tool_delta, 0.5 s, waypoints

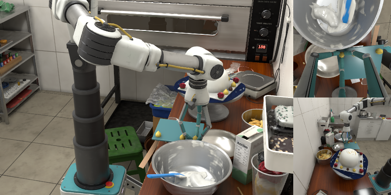R 165 744 1137, 0 100 0, -65 0 76, 17, tips 0 -16 199, 12 7 200, -14 8 199. Base. Camera 1628, 0 46 89, 100 1 0

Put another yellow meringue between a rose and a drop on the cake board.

R489513467500500500485t500502500i496497498m504497498 B500501500
